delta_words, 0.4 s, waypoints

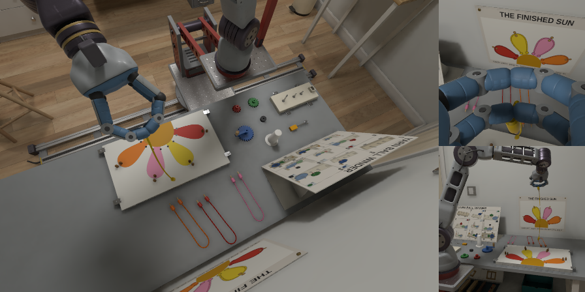R -94 325 136, 53 54 -66, -78 -1 -63, 0, tips 18 -6 132, 18 5 133, -18 8 131, -18 -5 131. Base. Camera 790, 8 94 34, 100 -9 0

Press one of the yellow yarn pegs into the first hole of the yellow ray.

R right 45 down 12 away 98 tipnear 2 ccw 1 tipright 2t500507495i500487492m500490494r500510494
